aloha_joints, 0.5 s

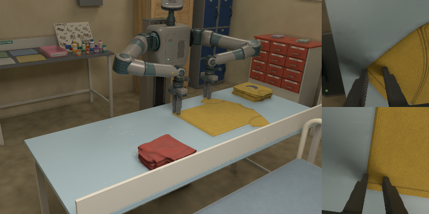R joints 83 52 -100 128 77 -81 -14, 466 -245 15, 0 0 -100, 100 2 0, 30. L joints 87 30 -108 139 -107 79 22, 370 107 15, 0 0 -100, 100 1 0, 30. Torso joints 665. Base. Camera 1806 -1352 779, -74 55 -39, 58 81 3
[1.511, 0.524, -1.888, 2.425, -1.875, 1.384, 0.376, 0.24, 1.452, 0.910, -1.749, 2.228, 1.338, -1.405, -0.241, 0.24, 0.665, 0.000, 0.000, 0.000]

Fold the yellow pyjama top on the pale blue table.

[1.504, 0.525, -1.892, 2.420, -1.882, 1.382, 0.371, 0.24, 1.443, 0.908, -1.751, 2.221, 1.330, -1.401, -0.244, 0.24, 0.664, 0.000, 0.000, 0.000]
